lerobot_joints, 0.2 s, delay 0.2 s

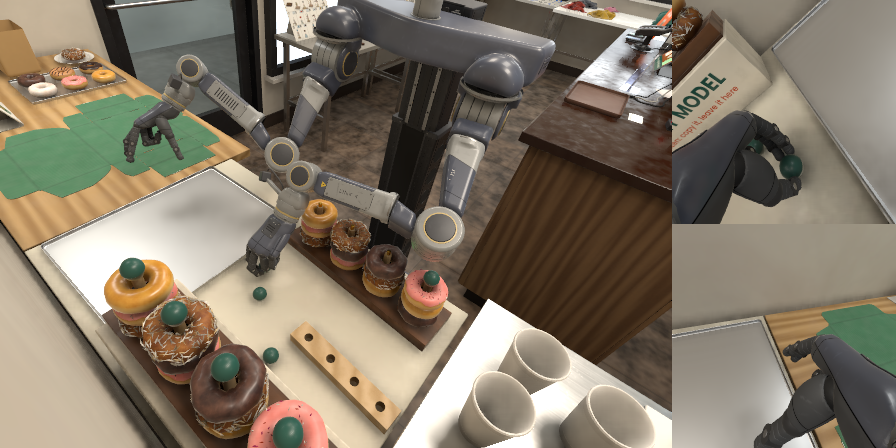R joints 0 49 53 96 -4 -95 -6, 540 -407 151, 31 40 -87, 79 -62 -1, 96, tips 15 -12 123, 24 106 124, 7 107 126, -10 41 66, -22 39 59. L joints 12 61 -87 87 25 -81 76, 517 -25 25, 0 0 -100, -100 0 0, 27, tips 15 -25 125, 24 -66 126, 6 -66 126, -10 -40 66, -22 -39 59. Torso joints 582. Base. Camera 868 415 689, -60 -42 -68, -64 76 9
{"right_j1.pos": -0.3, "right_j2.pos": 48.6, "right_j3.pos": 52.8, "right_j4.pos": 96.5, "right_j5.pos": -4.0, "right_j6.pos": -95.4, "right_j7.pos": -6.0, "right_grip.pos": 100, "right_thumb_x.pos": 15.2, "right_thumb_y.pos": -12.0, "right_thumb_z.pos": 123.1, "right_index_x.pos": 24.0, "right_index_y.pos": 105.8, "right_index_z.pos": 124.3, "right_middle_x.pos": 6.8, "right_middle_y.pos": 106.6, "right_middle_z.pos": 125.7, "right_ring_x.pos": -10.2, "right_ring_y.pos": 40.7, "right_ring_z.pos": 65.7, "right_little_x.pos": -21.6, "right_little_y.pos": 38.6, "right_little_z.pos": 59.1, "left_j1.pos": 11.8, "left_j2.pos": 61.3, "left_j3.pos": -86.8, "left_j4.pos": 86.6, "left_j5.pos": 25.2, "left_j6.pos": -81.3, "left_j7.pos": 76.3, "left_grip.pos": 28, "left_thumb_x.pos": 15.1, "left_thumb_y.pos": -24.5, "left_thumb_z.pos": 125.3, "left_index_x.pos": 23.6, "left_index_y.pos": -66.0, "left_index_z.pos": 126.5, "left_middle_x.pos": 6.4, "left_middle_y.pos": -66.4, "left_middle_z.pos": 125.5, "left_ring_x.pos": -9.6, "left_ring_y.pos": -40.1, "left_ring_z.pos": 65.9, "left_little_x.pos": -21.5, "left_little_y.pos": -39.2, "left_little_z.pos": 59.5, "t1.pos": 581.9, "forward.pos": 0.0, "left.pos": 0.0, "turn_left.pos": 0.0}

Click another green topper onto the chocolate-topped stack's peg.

{"right_j1.pos": -0.3, "right_j2.pos": 48.6, "right_j3.pos": 52.8, "right_j4.pos": 96.5, "right_j5.pos": -4.0, "right_j6.pos": -95.4, "right_j7.pos": -6.0, "right_grip.pos": 100, "right_thumb_x.pos": 15.2, "right_thumb_y.pos": -12.1, "right_thumb_z.pos": 123.2, "right_index_x.pos": 24.1, "right_index_y.pos": 106.0, "right_index_z.pos": 124.7, "right_middle_x.pos": 6.8, "right_middle_y.pos": 106.8, "right_middle_z.pos": 125.7, "right_ring_x.pos": -10.3, "right_ring_y.pos": 40.6, "right_ring_z.pos": 65.2, "right_little_x.pos": -21.2, "right_little_y.pos": 38.6, "right_little_z.pos": 58.9, "left_j1.pos": 11.8, "left_j2.pos": 61.8, "left_j3.pos": -86.2, "left_j4.pos": 87.2, "left_j5.pos": 25.7, "left_j6.pos": -82.1, "left_j7.pos": 75.9, "left_grip.pos": 11, "left_thumb_x.pos": 15.2, "left_thumb_y.pos": -32.2, "left_thumb_z.pos": 123.1, "left_index_x.pos": 23.5, "left_index_y.pos": -60.8, "left_index_z.pos": 124.4, "left_middle_x.pos": 6.5, "left_middle_y.pos": -62.7, "left_middle_z.pos": 124.4, "left_ring_x.pos": -9.7, "left_ring_y.pos": -40.3, "left_ring_z.pos": 65.4, "left_little_x.pos": -21.3, "left_little_y.pos": -39.1, "left_little_z.pos": 58.9, "t1.pos": 581.9, "forward.pos": 0.0, "left.pos": 0.0, "turn_left.pos": 0.0}
